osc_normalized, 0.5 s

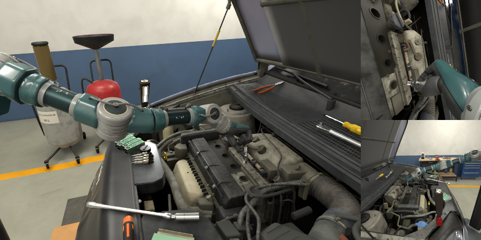R 534 -736 919, -7 -50 -86, 97 -23 5, 0, tips 17 37 124, 16 57 126, 6 45 66, -10 42 59, -22 40 53. Camera -242 -938 1404, 78 48 -41, 51 -86 -4

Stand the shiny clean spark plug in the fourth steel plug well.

[-0.003, 0.001, -0.222, 0.000, 0.000, 0.000, 1.00, 0.000, 0.000, 0.000, 0.000, 0.000, 0.000, 0.000, 0.000, 0.000, 0.000, 0.000, 0.000, 0.000, 0.000, 0.000]
